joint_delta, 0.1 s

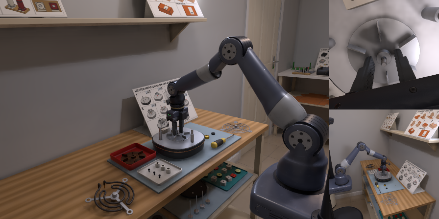R joints -1 49 67 0 63 2, 607 5 97, 1 -1 -100, -1 -100 1, 34. Torso joints 539. Base. Camera -108 803 571, 67 -67 -31, -72 -69 -5

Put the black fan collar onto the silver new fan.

R500487495500518500500 B500500500
